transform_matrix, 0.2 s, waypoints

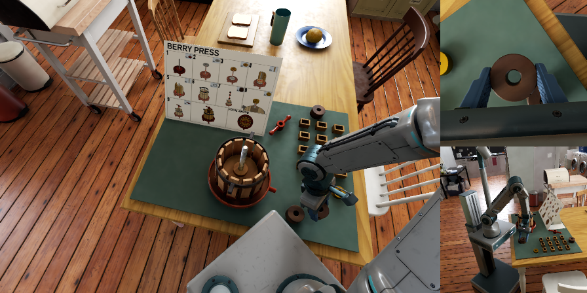R 302 132 85, 7 -45 -89, -99 -16 0, 53. Base. Head 52 61. Camera -36 202 763, 30 38 -87, 79 -61 0
matrix: 0.140 -0.988 0.071 0.302 -0.879 -0.157 -0.451 0.132 0.456 0.001 -0.890 0.085; gripper: 0.053
base: 0.000 0.000 0.000
head: 0.911 1.062

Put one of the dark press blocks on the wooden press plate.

matrix: 0.141 -0.988 0.069 0.286 -0.878 -0.157 -0.452 0.162 0.457 0.003 -0.889 0.128; gripper: 0.043
